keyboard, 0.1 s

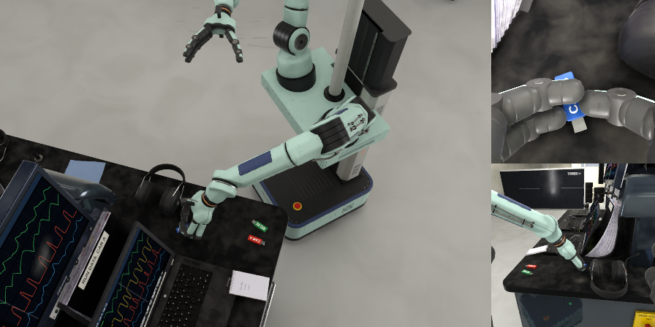R -127 1233 1130, -15 7 -99, -98 8 15, 152, tips 0 -92 177, 15 90 178, -15 90 178. L -236 1552 637, -55 82 -17, -20 7 98, 3, tips 0 17 159, 15 0 154, -15 -18 161. Camera 2546, -1 87 50, 100 1 0

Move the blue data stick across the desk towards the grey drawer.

L> r3 x3
